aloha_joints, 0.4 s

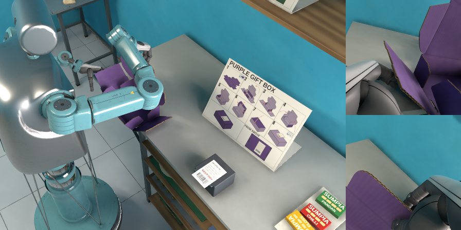R joints 88 9 -75 102 46 -100 78, 490 33 1046, 0 0 -100, 100 7 0, 0, tips 16 39 123, 21 50 124, 7 51 125. L joints -20 22 15 116 79 -56 8, 351 221 837, 2 -85 -53, -99 -7 8, 96, tips 15 12 123, 21 -106 124, 4 -106 125. Torso joints 311. Base. Camera -55 -1108 2091, 35 57 -74, 85 -53 -1
[-0.343, 0.379, 0.259, 2.021, 1.379, -0.981, 0.143, 1.00, 0.015, 0.012, 0.123, 0.021, -0.106, 0.124, 0.004, -0.106, 0.125, 1.537, 0.154, -1.302, 1.780, 0.805, -1.753, 1.368, 0.00, 0.016, 0.039, 0.123, 0.021, 0.050, 0.124, 0.007, 0.051, 0.125, 0.311, 0.000, 0.000, 0.000]

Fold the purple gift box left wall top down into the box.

[-0.344, 0.354, 0.231, 2.057, 1.320, -0.959, 0.184, 1.00, 0.016, 0.012, 0.123, 0.021, -0.106, 0.124, 0.004, -0.106, 0.125, 1.528, 0.146, -1.313, 1.725, 0.796, -1.715, 1.337, 0.01, 0.019, 0.066, 0.110, 0.019, 0.033, 0.115, 0.005, 0.040, 0.119, 0.310, 0.000, 0.000, 0.000]
